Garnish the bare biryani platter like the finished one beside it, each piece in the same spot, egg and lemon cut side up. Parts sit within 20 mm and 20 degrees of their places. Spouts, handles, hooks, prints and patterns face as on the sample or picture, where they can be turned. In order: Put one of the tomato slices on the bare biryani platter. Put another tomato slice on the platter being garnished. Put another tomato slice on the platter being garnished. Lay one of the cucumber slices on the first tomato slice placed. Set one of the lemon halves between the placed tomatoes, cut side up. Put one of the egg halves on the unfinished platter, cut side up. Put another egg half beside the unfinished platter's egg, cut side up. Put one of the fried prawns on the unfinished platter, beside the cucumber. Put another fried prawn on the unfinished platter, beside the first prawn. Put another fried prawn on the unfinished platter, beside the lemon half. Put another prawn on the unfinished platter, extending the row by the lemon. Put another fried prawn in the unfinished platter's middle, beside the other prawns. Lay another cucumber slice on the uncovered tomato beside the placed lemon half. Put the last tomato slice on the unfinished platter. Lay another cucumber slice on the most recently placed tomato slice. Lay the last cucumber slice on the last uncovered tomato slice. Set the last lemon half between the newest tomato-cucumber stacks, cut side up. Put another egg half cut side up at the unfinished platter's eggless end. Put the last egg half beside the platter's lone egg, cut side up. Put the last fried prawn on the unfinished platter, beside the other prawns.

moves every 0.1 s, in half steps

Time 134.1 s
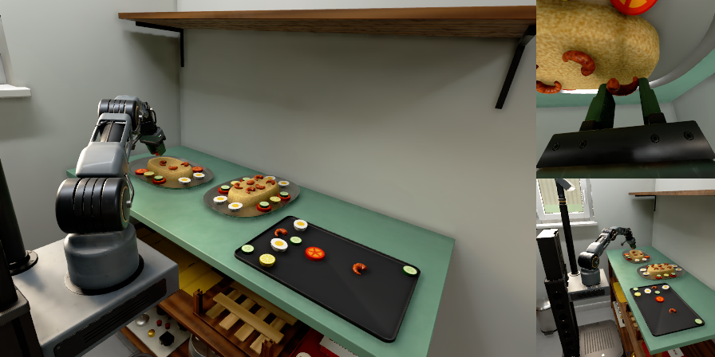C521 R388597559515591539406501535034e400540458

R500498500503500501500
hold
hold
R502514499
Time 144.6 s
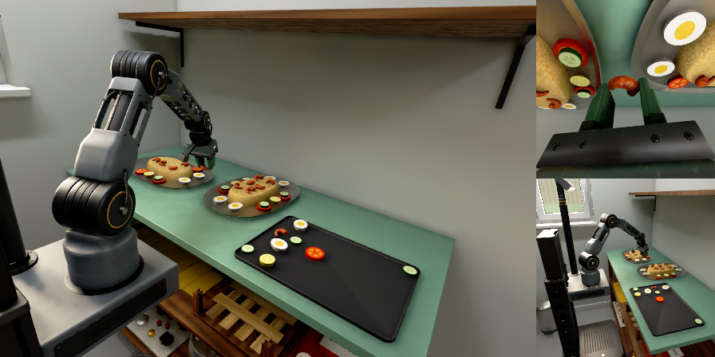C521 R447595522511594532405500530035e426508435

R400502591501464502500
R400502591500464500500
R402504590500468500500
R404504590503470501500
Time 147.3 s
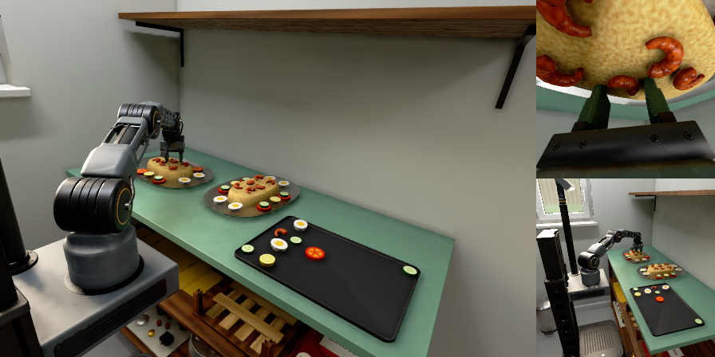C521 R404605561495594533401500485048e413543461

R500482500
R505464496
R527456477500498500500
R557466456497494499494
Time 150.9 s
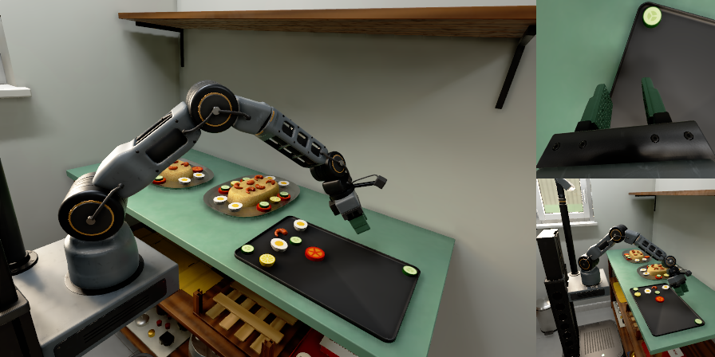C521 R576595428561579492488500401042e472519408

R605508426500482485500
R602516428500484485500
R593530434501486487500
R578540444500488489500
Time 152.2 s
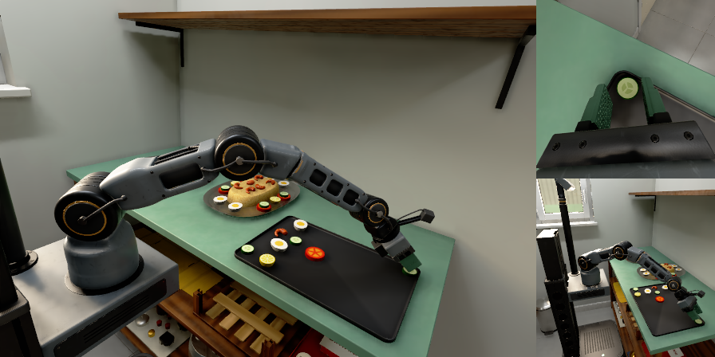C521 R602607410571570502503500400042e489540398

R515522500
R515522500500500500497
R515520500500500500496
R513516501
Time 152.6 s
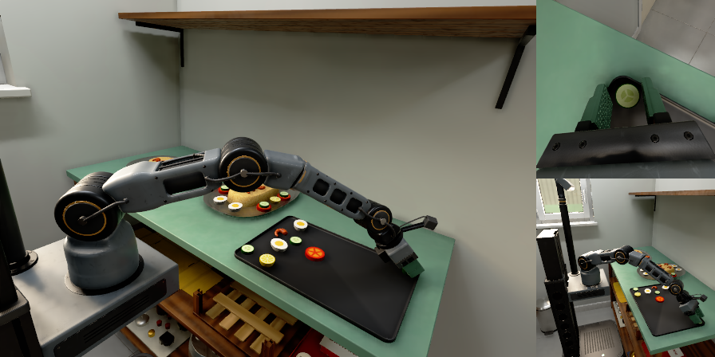C521 R605612410571571502503500400042e491547398

hold
hold
R500498500500500500497
hold
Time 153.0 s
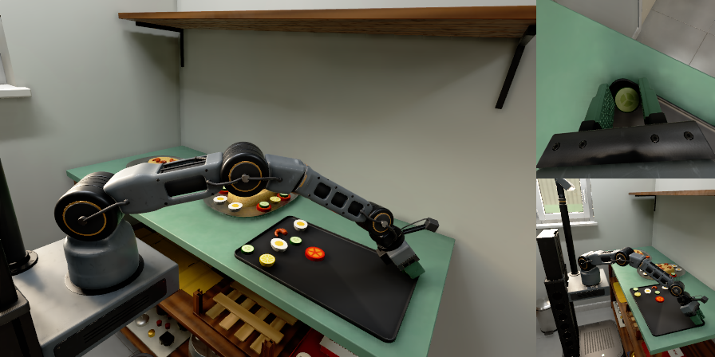C521 R606613410571571502503500400035e492548398

R500500500500500500497
hold
hold
R500480500
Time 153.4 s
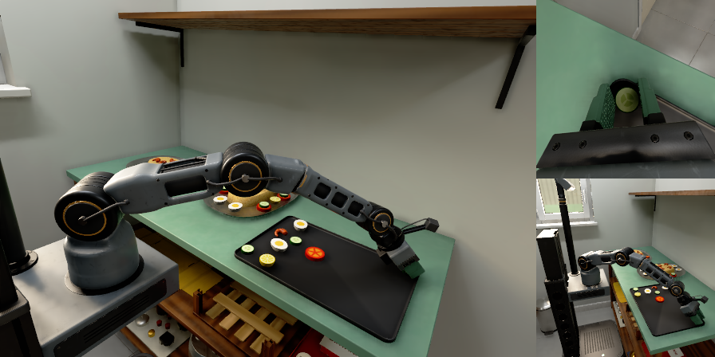C521 R606612410571571502503500400034e492548398

R496458502
R483434512
R464424522
R436428539501498502500
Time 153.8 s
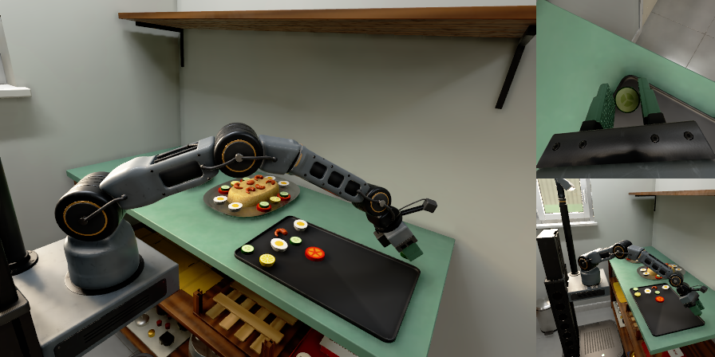C521 R601599413571571502503500400034e488538399

R413446551499496503500
R398468561500496504500
R393486566501496506500
R391498565499496507500
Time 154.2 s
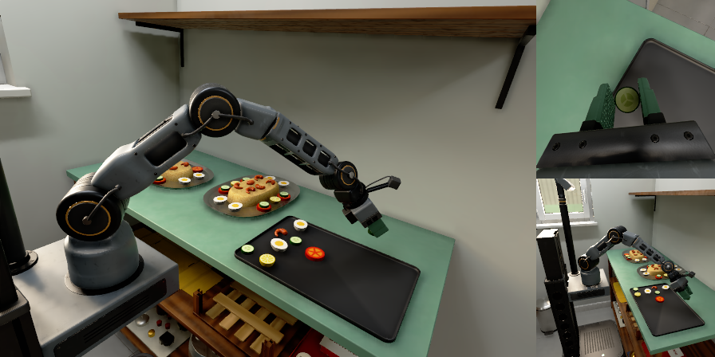C521 R580593426569573504506500400034e475520403

R391502565499496509500
R389502565500496511500
R389504565499494513500
R389504565497494514500
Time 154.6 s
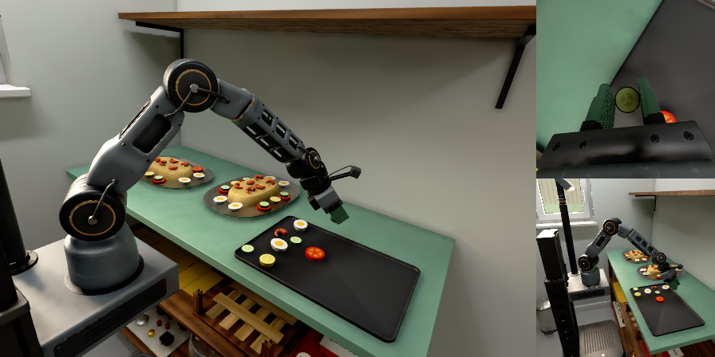C521 R559593437564577506509500400034e462509406

R391504565498494516500
R389504565499494518500
R389504565499494518500
R389506565498494516500
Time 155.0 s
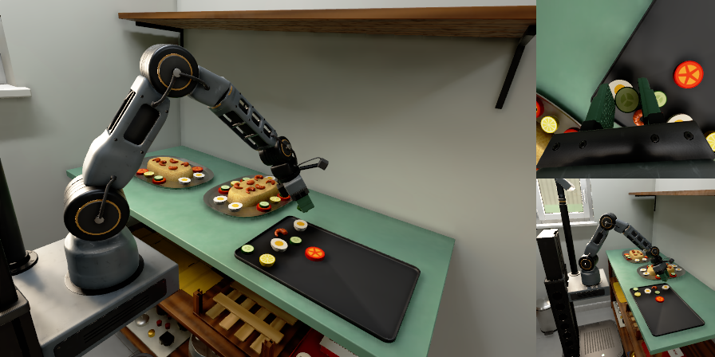C521 R537593450555583507513500401034e451503409

R389506565496494517500
R389504565496494517500
R387502566498494516500
R389502565498494512500
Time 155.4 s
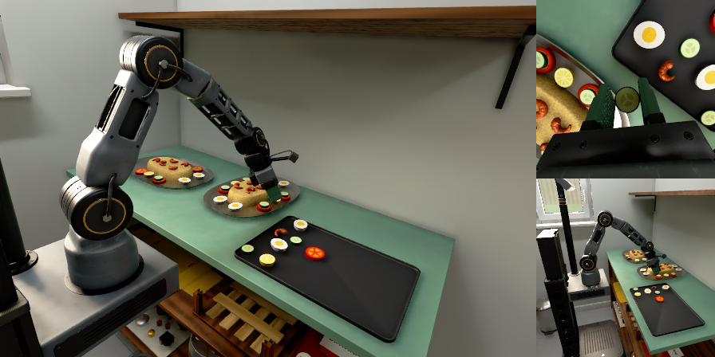C521 R513594463546589508517500402034e441500411

R391504565499494509500
R391504566499494507500
R390502567500494504500
R390502567500494500500
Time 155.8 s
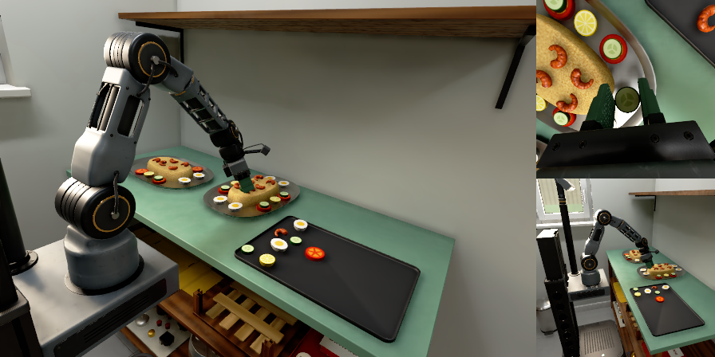C521 R488594478542590509522500402034e434499414

R391500566501494497500
R392500568502492495500
R394500568502492490500
R393500566503494488500
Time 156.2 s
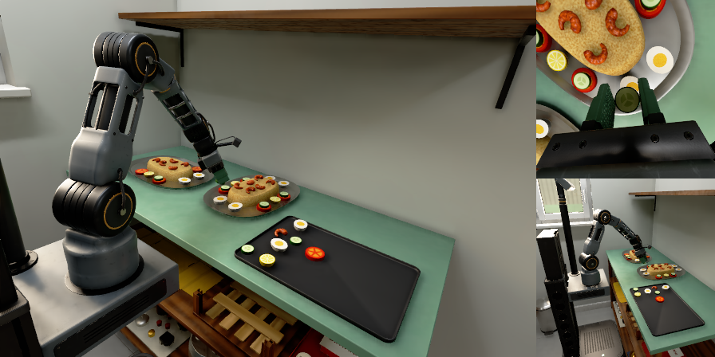C521 R466594491546588512527499404034e427499419

R393498566505494487500
R394498568505494487500
R395500565505494487500
R394500568504494485500
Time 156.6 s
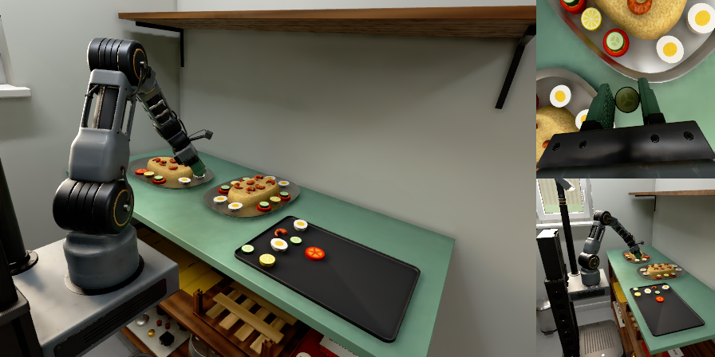C521 R446594503553583517530500405034e418503426

R395498565504494485500
R395498565505494487500
R395498565506494489500
R393498566506494489500
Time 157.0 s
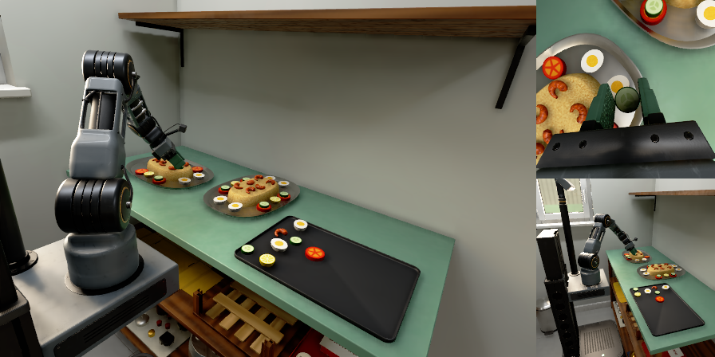C521 R424593516561577521534500406034e408509436

R393500566504494489500
R393502564503496492500
R394502563502496495500
R395504565503496497500
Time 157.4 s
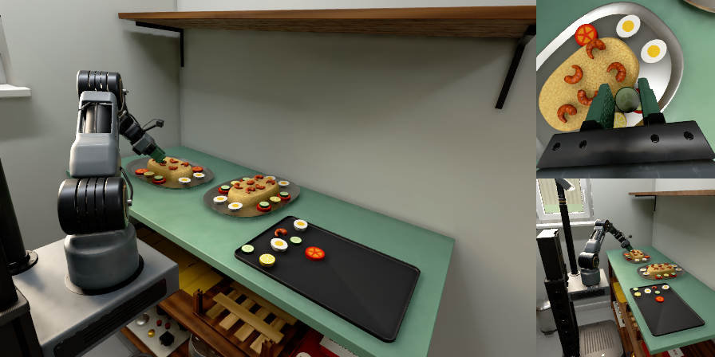C521 R399593531565572525537500407034e397521445

R395510565503494497500
R402518560
R416526552
R442532536500498500500
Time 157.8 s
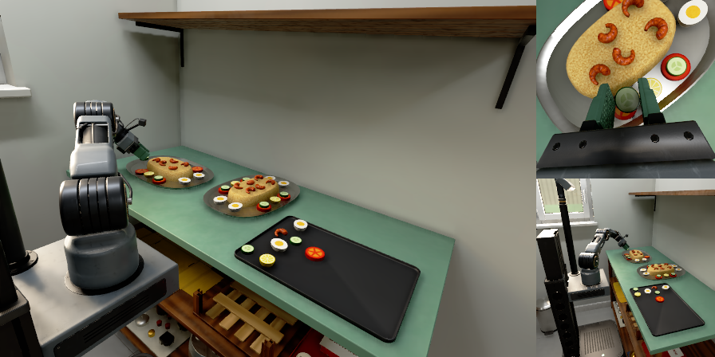C521 R380597543565571527538500408034e386542454

R467534521
R487520510
hold
hold
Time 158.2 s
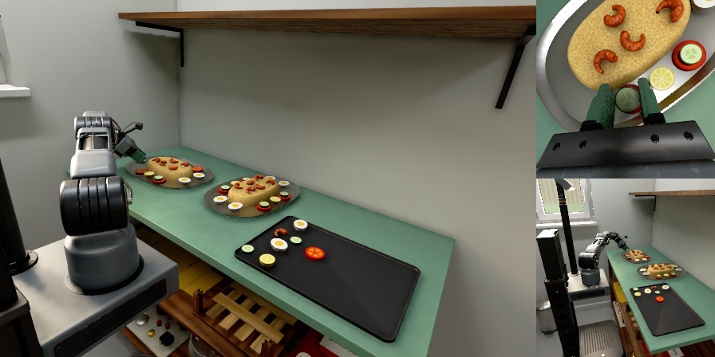C521 R377601544565571528539500408034e383553456

hold
hold
hold
R501514497
R501526497
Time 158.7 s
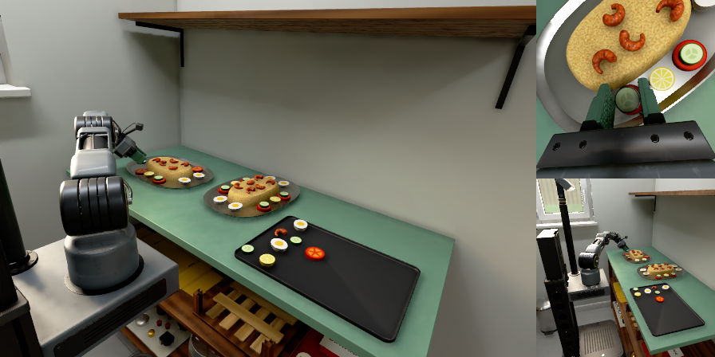C521 R377602544565571528539500408034e383552456

R501534497500498500500
R499532498
R500526500
R500518500
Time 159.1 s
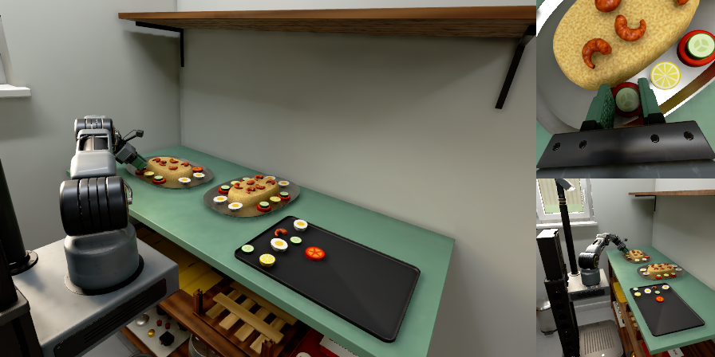C521 R377608544565571528540500408034e383554457

R500510500
R502506499500500500511
R500504500
hold
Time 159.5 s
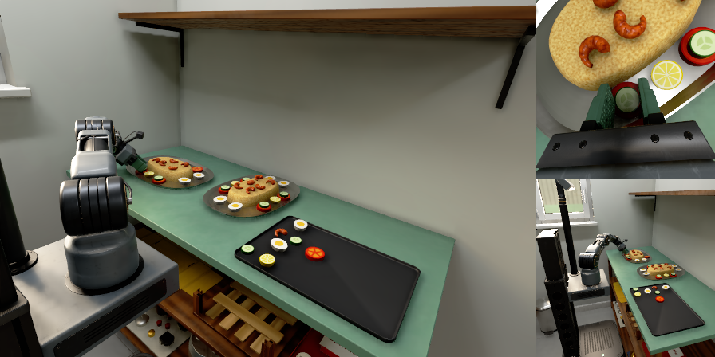C521 R377610544565571528540500408036e383555457

hold
hold
hold
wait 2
R500480500
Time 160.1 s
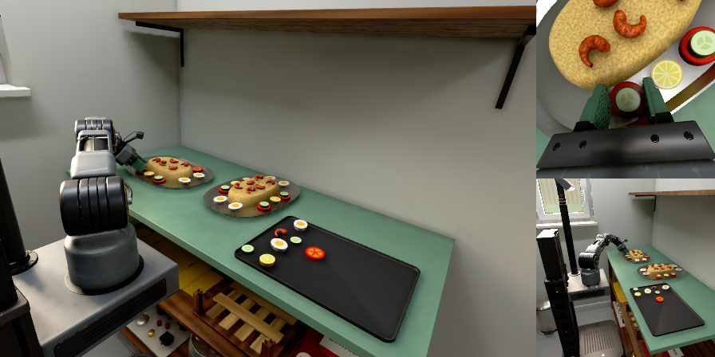C521 R377610544565571528540500408045e383555457

R502458499500502500500
R507428495499504503500
R514408487499506503517
R530398474498508505500
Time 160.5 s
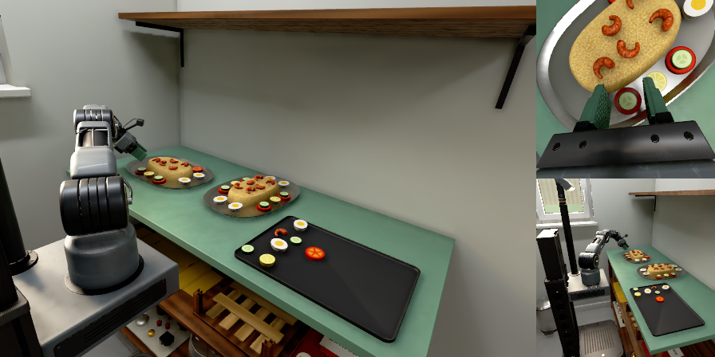C521 R378597543565572526538500407045e384547455

R546400460498508505500
R568418447498510505500
R584442433497512508500
R594468425497514508500
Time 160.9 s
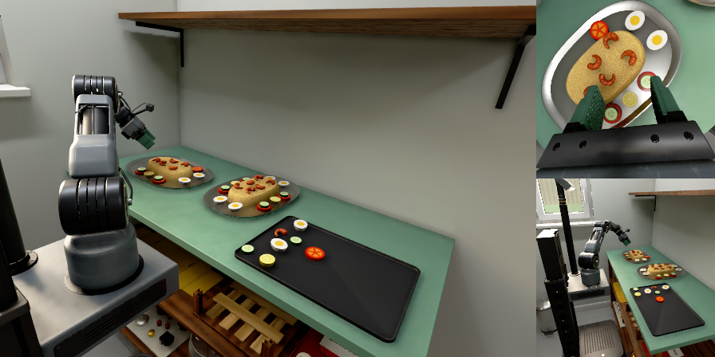C521 R394579531562575520530500405062e393524446

R597486421497514508500
R598498419497514508500
R598502419497514508500
R600502418498516510500
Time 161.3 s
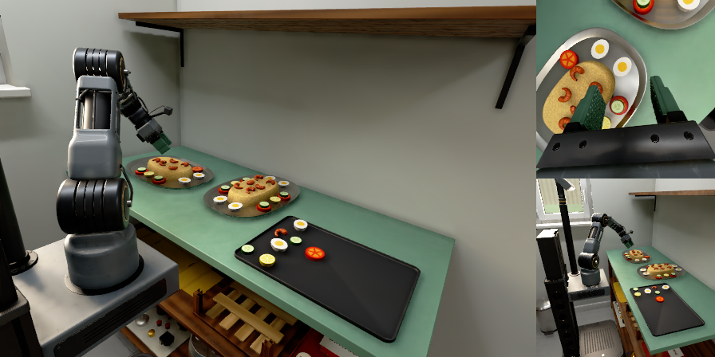C521 R414578514560579513521500402062e404508434

R599502420498516510500
R600502420498516510500
R599502420498516510500
R597500421498516512500
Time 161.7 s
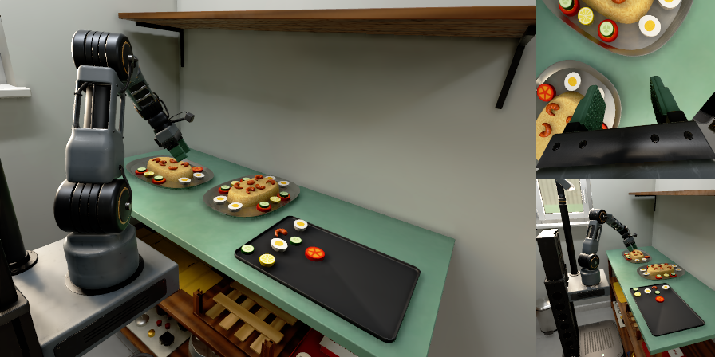C521 R432579500555583507511500401062e413500421

R597500421498518512500
R598502419498518512500
R599502420498518510500
R597500421499518509500
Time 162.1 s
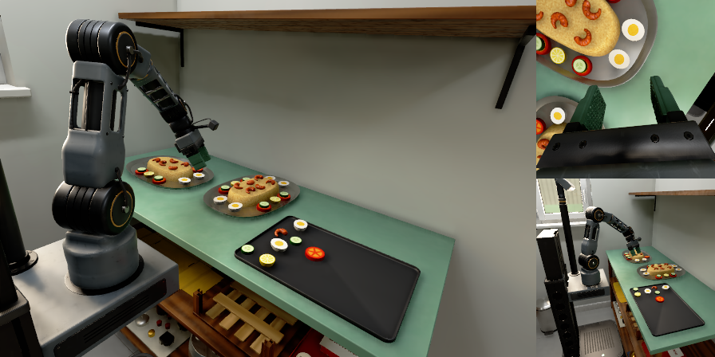C521 R453579483549587500499500400062e420496409

R597500421500518511500
R599502420500518511500
R599502422500518511500
R599500422500518511500
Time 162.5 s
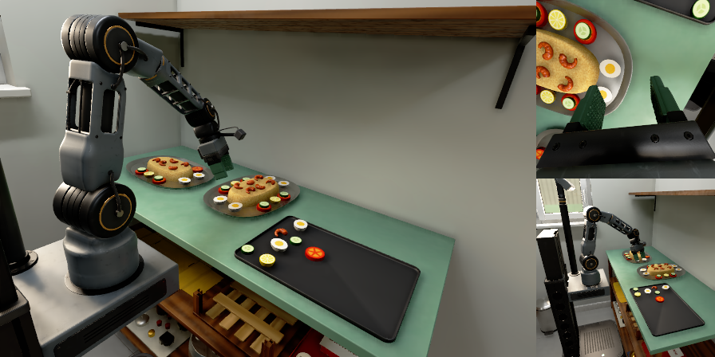C521 R475580465540592494484500401062e423494401

R597500421502516510500
R597502421502516510500
R597502423502518510500
R599502422502518510500
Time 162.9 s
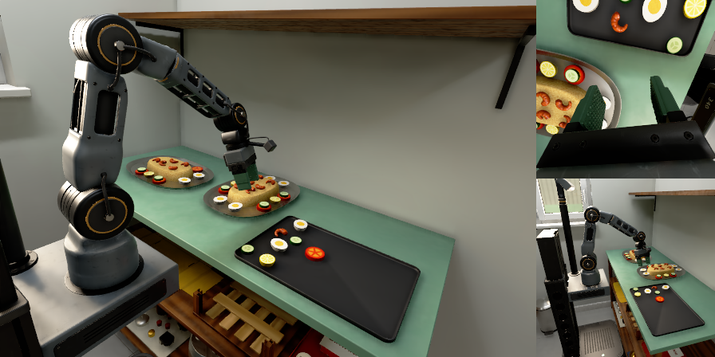C521 R495580448531595491472500404062e427494399

R601500421502516510500
R601500421502516510500
R600502424504516509500
R600502424503516507500
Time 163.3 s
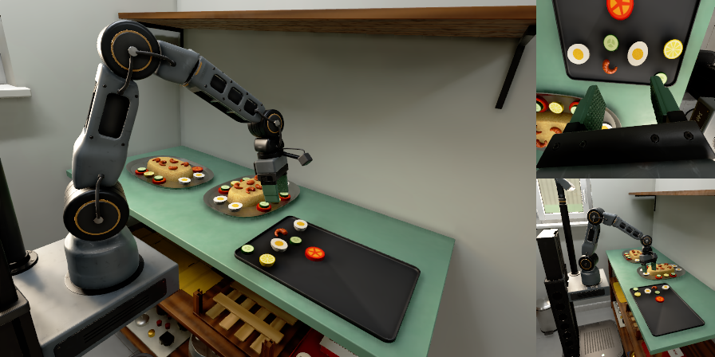C521 R516580432523597491461501408062e436496399

R601502421503514507500
R600502424503514507500
R599502422503514507500
R601502421503512507500
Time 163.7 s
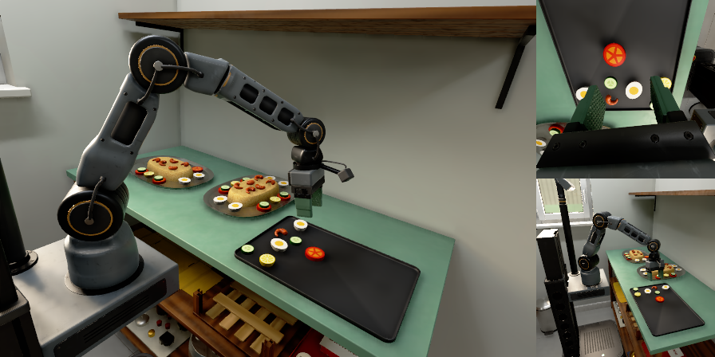C521 R536580416517598491452500412062e450500398

R601502421502512506500
R602502423502512506500
R600502424502510506500
R595502426502508506500
